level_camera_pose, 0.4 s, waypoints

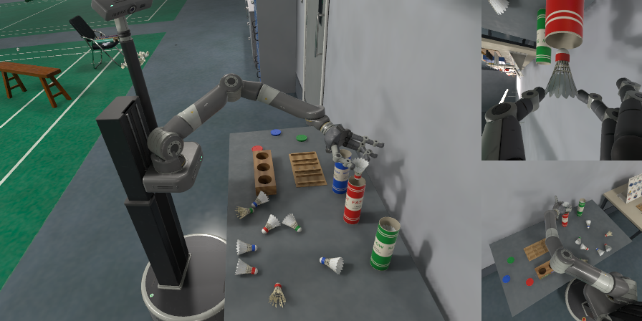R 396 804 1034, 48 34 -81, 86 -1 51, 58, tips 0 -43 176, 30 105 171, 0 38 178, -30 114 166. Base. Camera 1133, -6 59 80, 100 9 0
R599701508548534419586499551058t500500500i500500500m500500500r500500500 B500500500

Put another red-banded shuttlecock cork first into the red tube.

R599714509549530418586499551044t500505499m500494499
